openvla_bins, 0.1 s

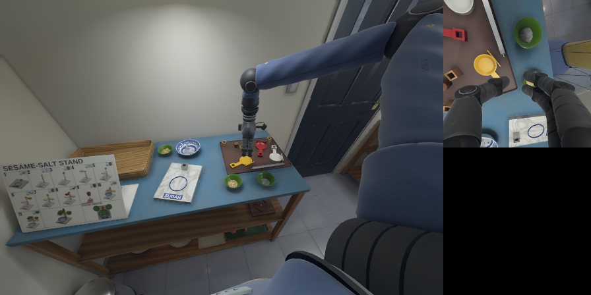R 136 21 790, 3 86 51, -16 51 -85, 25, tips 0 -27 176, 15 21 178, -15 21 178. Base. Head -22 40. Camera 701, 0 -76 -65

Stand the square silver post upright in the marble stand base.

147 133 139 126 119 122 24 128 133 126 128 124 127 128 124 127 128 128 128 128 128
